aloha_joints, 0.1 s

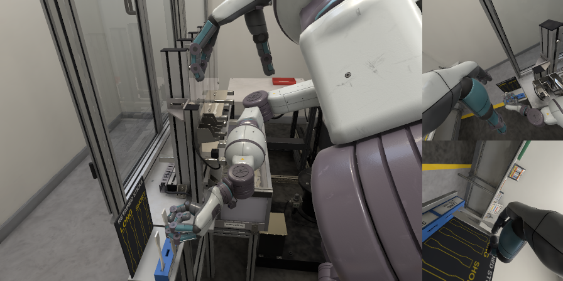R joints 97 0 -101 101 -19 -43 3, 594 446 438, 91 40 -12, -41 91 -5, 0, tips 24 44 134, 27 71 136, 9 55 81. L joints 169 74 -87 133 98 -115 82, 439 336 851, 0 0 -100, -88 -47 0, 119, tips 21 14 152, 30 -130 154, 6 -130 154. Torso joints 426. Base. Camera 252 825 984, 39 -77 -50, -90 -43 -3
[2.948, 1.288, -1.516, 2.326, 1.715, -2.008, 1.424, 1.00, 0.021, 0.014, 0.152, 0.030, -0.130, 0.154, 0.006, -0.130, 0.154, 1.699, 0.004, -1.769, 1.769, -0.331, -0.753, 0.059, 0.00, 0.024, 0.044, 0.134, 0.027, 0.071, 0.136, 0.009, 0.055, 0.081, 0.426, 0.000, 0.000, 0.000]

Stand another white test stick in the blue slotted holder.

[2.948, 1.289, -1.515, 2.327, 1.716, -2.008, 1.425, 1.00, 0.021, 0.014, 0.152, 0.030, -0.130, 0.154, 0.006, -0.130, 0.154, 1.699, -0.002, -1.766, 1.730, -0.348, -0.720, 0.074, 0.00, 0.024, 0.047, 0.133, 0.027, 0.069, 0.133, 0.009, 0.056, 0.081, 0.427, 0.000, 0.000, 0.000]
